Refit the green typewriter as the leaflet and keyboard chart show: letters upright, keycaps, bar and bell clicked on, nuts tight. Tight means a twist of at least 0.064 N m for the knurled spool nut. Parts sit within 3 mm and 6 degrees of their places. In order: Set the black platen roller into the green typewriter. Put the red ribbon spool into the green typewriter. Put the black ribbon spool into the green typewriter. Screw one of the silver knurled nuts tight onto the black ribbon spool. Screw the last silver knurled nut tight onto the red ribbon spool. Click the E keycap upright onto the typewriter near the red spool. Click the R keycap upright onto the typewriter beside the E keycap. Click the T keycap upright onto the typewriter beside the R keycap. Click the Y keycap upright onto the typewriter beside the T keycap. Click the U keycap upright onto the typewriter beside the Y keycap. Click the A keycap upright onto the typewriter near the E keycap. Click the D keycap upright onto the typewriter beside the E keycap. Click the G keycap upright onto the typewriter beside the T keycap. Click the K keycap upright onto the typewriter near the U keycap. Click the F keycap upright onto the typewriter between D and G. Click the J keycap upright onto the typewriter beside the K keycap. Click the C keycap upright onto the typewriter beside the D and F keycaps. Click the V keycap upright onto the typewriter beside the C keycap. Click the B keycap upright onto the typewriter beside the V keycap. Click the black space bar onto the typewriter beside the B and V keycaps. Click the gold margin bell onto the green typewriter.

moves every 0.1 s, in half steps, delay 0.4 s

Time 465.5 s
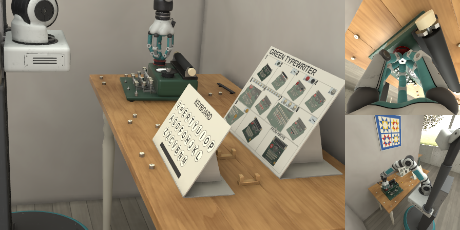C519 R495615761500600500508500400013t500485646i515496647m509512646r491512646l486496646e434492704

hold
R499498498500502500500
hold
Ri484502492l517500491
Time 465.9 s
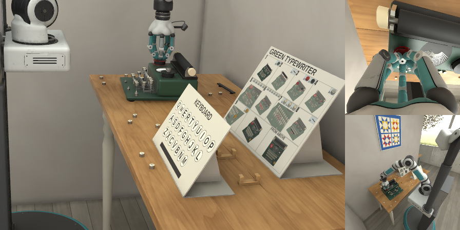C519 R495615761500600500443500418013t500485646i515496647m509512646r491512646l486496646e434492705

Rt500507496i490502495m493494495r506492495l511500494
R497498499500504500500t500502499i497500499m498498499r501498499l503500499
Rt500499500i501500500m500501500r500501500l499500500
R499498498502500499500
R499498498502482499500t500499500m500501500r500500499l499500500
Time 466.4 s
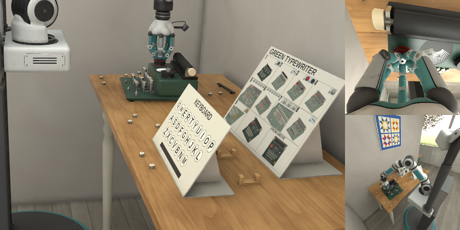C519 R495615761500600500441500419013t500485646i514495647m509512645r491512646l486496647e434492705

R498498496500444500500i501499499m500501499r499500499
R498500496500410500500t500496499i503498499m502503499r498503499l497498499
R499498498500398500500i503498499
R499498498500396500500t500498500m502502500l497499500
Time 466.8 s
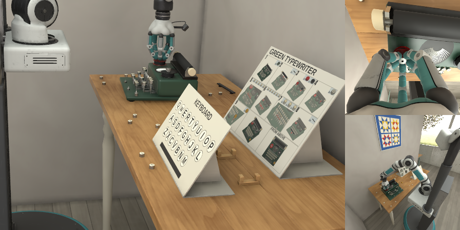C519 R495615761500600500440500420017t500484646i516495647m510513646r491513647l484496647e434492705

R497498497500396500500t500499501m501501501r499502501l498499501
R498498496500396500500i501500501
R499496498500394500500
R499498498500394500500
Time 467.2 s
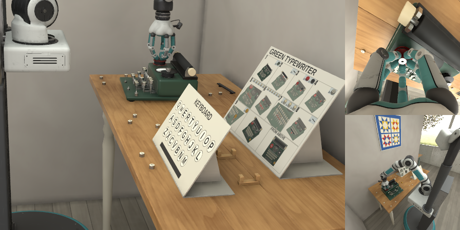C519 R495615761500600500492500400022t500480646i518494646m511515645r489515646l482495646e434492705

R499498498502396499500
R498498496502396499500
R498498496500396500500
R499498498500396500500m500501501
